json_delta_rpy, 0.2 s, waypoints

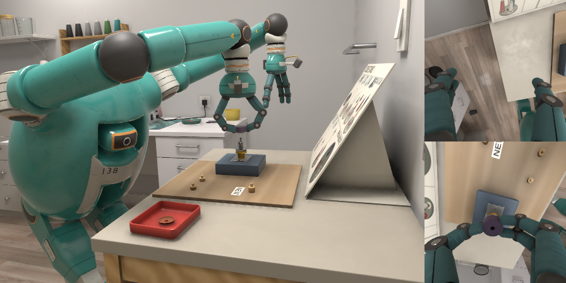R 480 92 112, 0 0 -100, -83 -56 0, 21, tips 0 -25 130, 12 14 131, -12 12 131. L 444 393 160, 0 0 -100, 0 -100 0, 126, tips 0 75 145, 12 -74 147, -12 -74 147. Camera 918 -644 266, -57 80 -20, 82 57 -4

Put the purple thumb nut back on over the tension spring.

{"right": {"position": {"x": -3.5, "y": 15.7, "z": -5.6}, "rotation": {"roll": 0.5, "pitch": -0.1, "yaw": 23.4}, "grip": 0.05, "thumb": {"thumb_x": 0.0, "thumb_y": 7.8, "thumb_z": -3.0}, "index": {"index_x": 0.0, "index_y": -5.4, "index_z": -2.8}, "middle": {"middle_x": 0.0, "middle_y": -6.8, "middle_z": -3.0}}, "left": {"position": {"x": 0.0, "y": 0.0, "z": 0.2}}}
